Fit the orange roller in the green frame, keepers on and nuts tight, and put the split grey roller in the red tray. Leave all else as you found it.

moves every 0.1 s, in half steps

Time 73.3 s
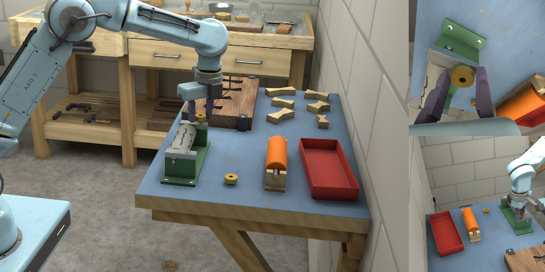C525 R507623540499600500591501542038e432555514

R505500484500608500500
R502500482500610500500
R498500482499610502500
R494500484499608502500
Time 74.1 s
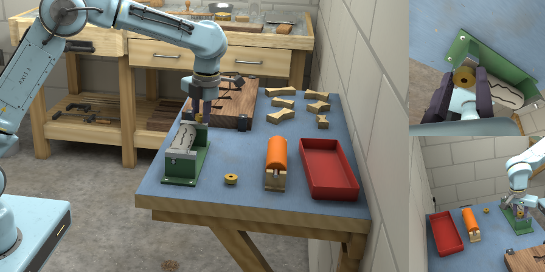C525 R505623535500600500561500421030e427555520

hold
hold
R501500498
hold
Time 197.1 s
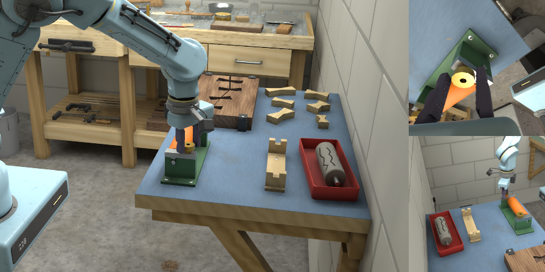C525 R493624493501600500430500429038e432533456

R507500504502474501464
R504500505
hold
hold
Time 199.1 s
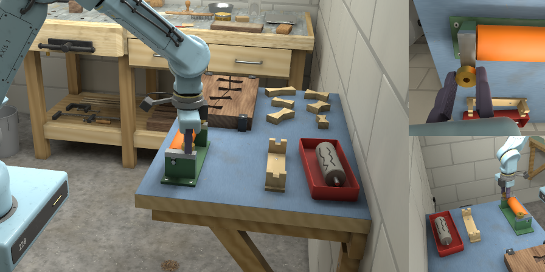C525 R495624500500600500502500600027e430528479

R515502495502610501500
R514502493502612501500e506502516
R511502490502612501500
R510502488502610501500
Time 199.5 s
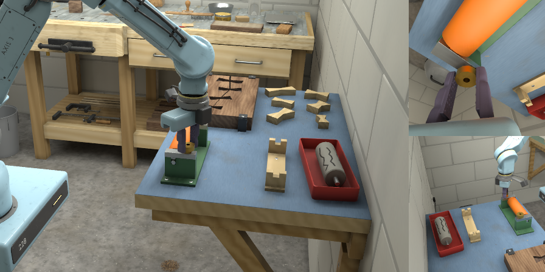C525 R498624499500600499576500565027e431528484

R507502486502612501500
R504502486502612501500
R502502487502610501500
R498502484502610501500
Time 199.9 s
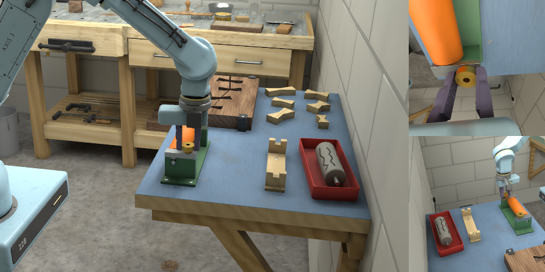C525 R499624497500600500600500496027e431528490

R494502487502610501500
R493502488501610503500
R490502489501612503500
R488502492501612503500e492498519
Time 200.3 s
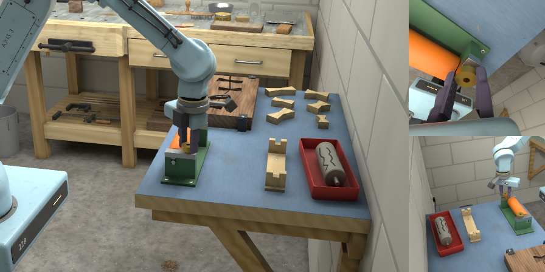C525 R497624494501600500555499417027e429527495

R492502495501582503500
R497502498502536501500
hold
R500502500
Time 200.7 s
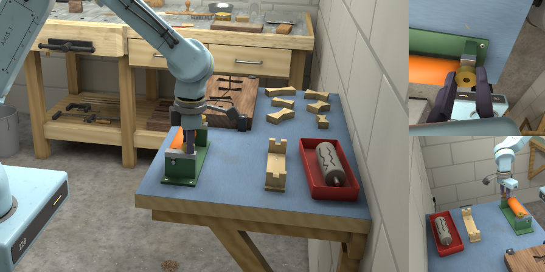C525 R496624493501600500521499402027e428527497

R500502500502498501511
hold
hold
R500500500500500500500
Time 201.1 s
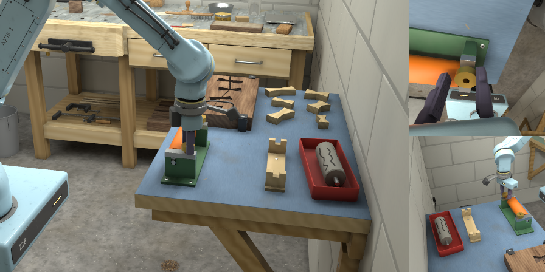C525 R496624493500600500521500402038e429527497

hold
R501500498500490500500
R506500494500474500500
R509500497500446500500
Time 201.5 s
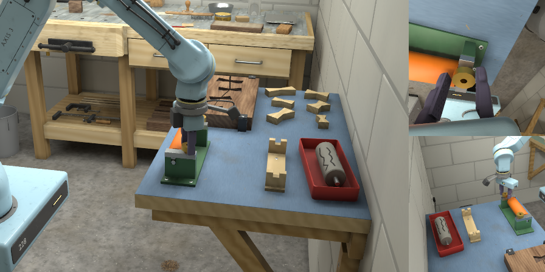C525 R497624492500600500535500406038e429527496

R512500503500416500500
R513500509500398500500
R511500512500394500500
R507500514501392498500
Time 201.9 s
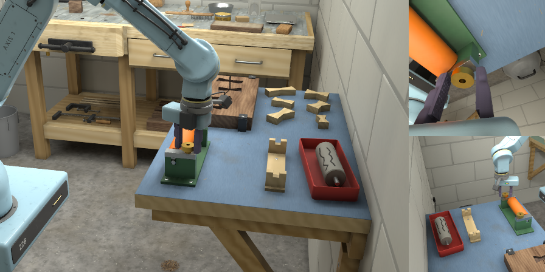C525 R500624494500600500590500457038e431528492

R505500515501392498500
R502500516500392500500
R498500518498392499500e505502474
R496500517500392500500
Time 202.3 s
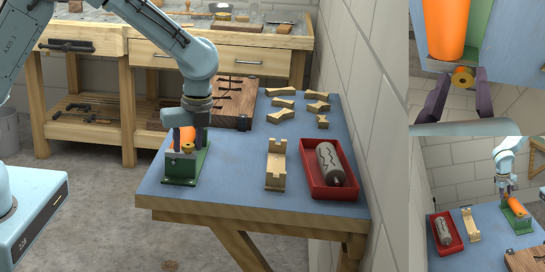C525 R500624498500600500593500538038e432528487

R491500513500392500500
R490500512500392500500
R486498510501390498500
R484500506500392500500
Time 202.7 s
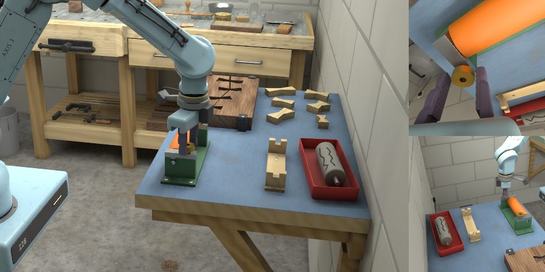C525 R497624500500600500536500593038e432528482

R483500503500392500500
R483500501500390500500
R483500496501392498500
R484500495501390498500
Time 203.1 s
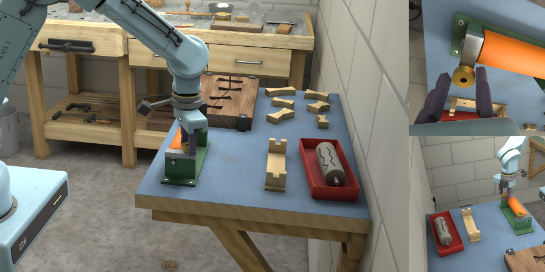C525 R494624500500600500456500590038e430528477

R485500490498392499500e495502463
R487500487498392499500e496504462
R491500485500392500500
R494500484500392500500
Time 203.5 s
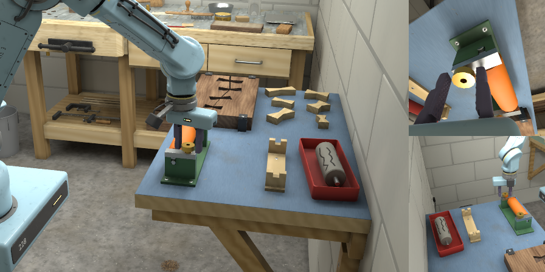C525 R491624498500600499404500529038e430528469

R498500484500394500500
R501500484500396500500
R505500484500398500500
R507500486502396501500
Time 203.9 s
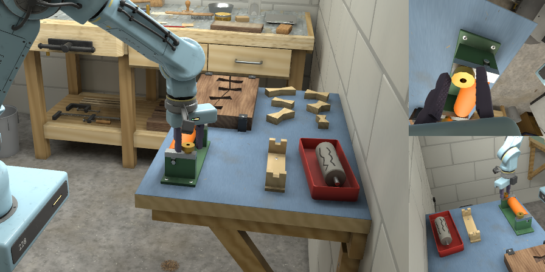C525 R492624494500600499412500452038e430531461

R509500487502396501500
R511500490500414500494
R508500498500452500500
R506502506500486500464
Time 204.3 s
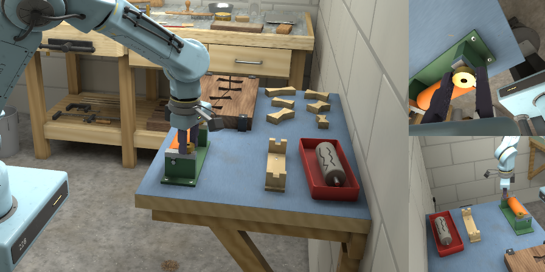C525 R494624493500600500447500416030e433534456

hold
R500500500500502500500
hold
hold
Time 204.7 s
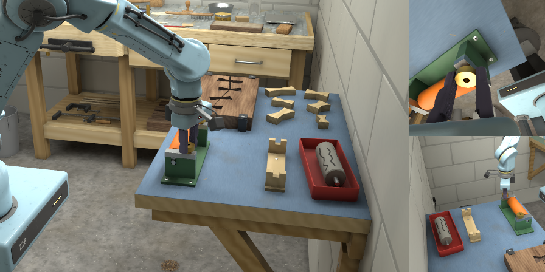C525 R494624494500600500446500416027e433534456

hold
R496500502500546500500e495494508
R491500506500592500500
R492500509500608500500
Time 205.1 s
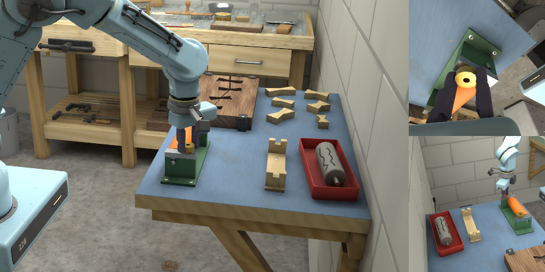C525 R493624495500600500416500446027e432533458

R495500511500608500500
R497500512500606500500
R500500512500606500500
R504500512500606500500
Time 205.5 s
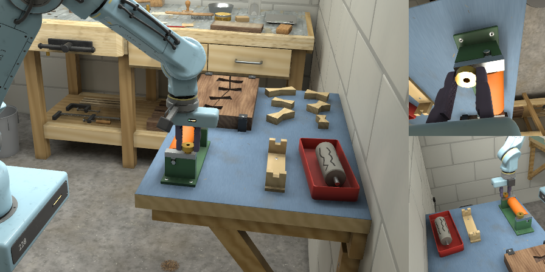C525 R492624497500600500403500525027e430529467

R507502512500606500500
R508502510500608500500e504496527
R511502509500612500500
R513502506502610501500
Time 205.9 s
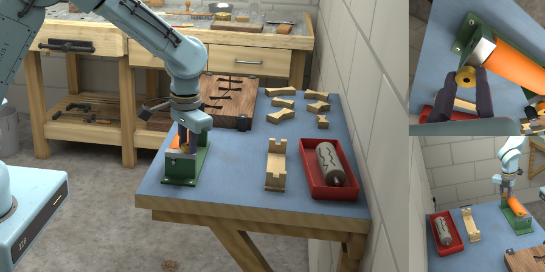C525 R494624499501600500452501588027e430528474

R514502504502614501500
R516502501502612501500
R516502498502610501500
R515502495502610501500
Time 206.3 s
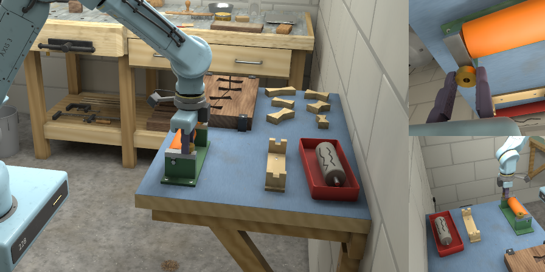C525 R497624500501600499535500594027e431528481

R513502492502612501500
R511502490502612501500
R510502488502612501500
R507502486502612501500e503502514
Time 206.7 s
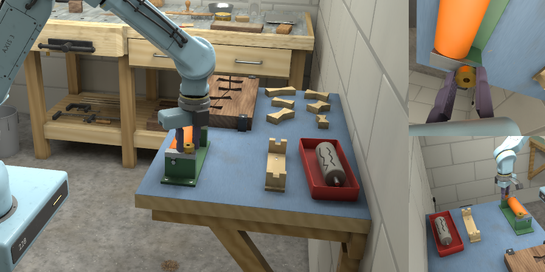C525 R499624498500600499594500535027e431528486

R504502486502610501500
R502502487502600501500
R500502488502586501500
R498502489502574501500
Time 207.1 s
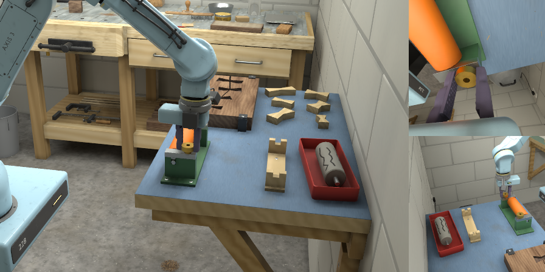C525 R499624496500600500595500468027e431528490

R497502491500570500500
R497502493499554502500
R499502497499528502500
R500502500500510500500
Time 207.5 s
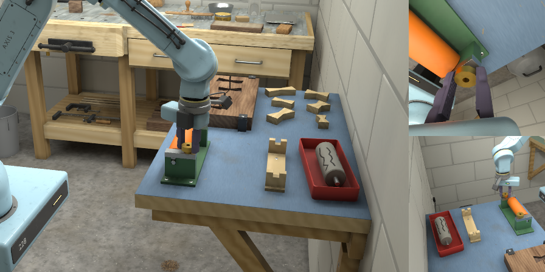C525 R498624494500600500581500442028e431527492

hold
R500502500500502500510
hold
hold
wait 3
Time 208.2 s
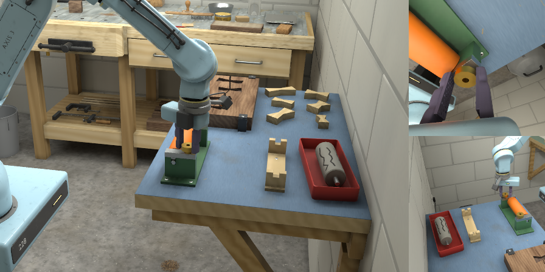C525 R498625494500600500581500441038e430527492

hold
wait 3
R503492499
R505482496
R505470496
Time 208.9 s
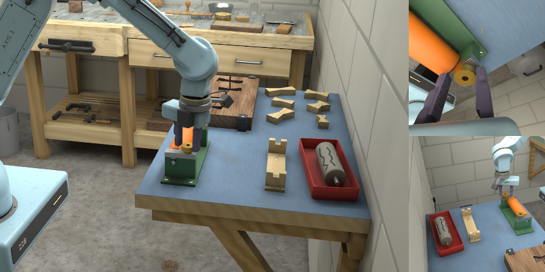C525 R499623494500600500580500441038e430527492

R502458501501500498508
R498446518502492489500
R494440534504484479514
R490434558506474468500
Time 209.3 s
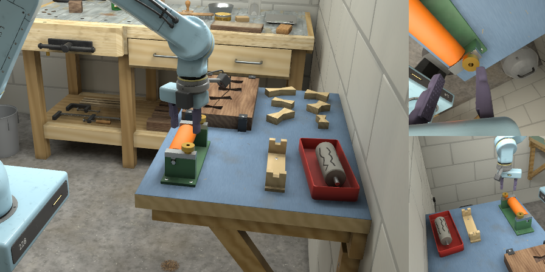C525 R499613497506600501583496444048e422523492

R490434577506466458509
R486440591502462449500
R487450597500460442508
R487452597496460440500
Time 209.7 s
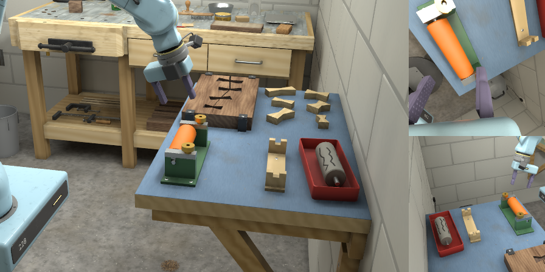C525 R496599517542590511588462470068e404516492

R486456591494466443504
R487464575494474455500
R490476551495482471500
R498488525497490483500
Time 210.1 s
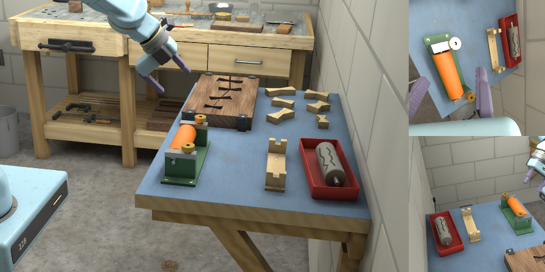C525 R494591533567572518575434489072e394515494

R499496509
hold
hold
hold
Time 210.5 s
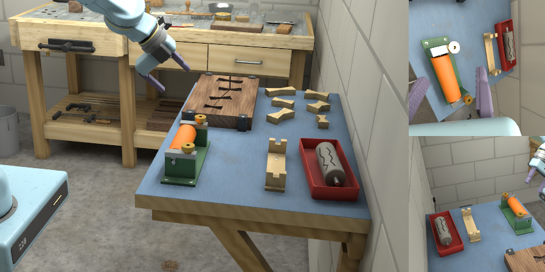C525 R494590534568571519573432491072e394515494

hold
hold
hold
hold
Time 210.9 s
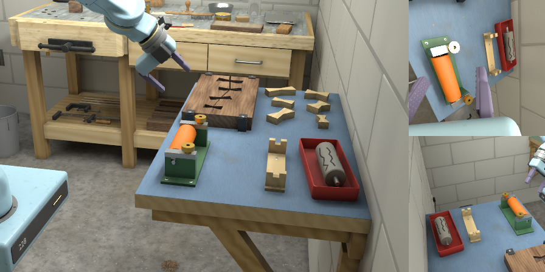C525 R494590534568571519573432491072e394515494

hold
hold
hold
hold
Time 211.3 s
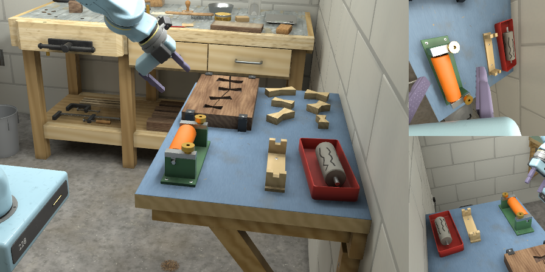C525 R494590534568571519573432491072e394515494

done
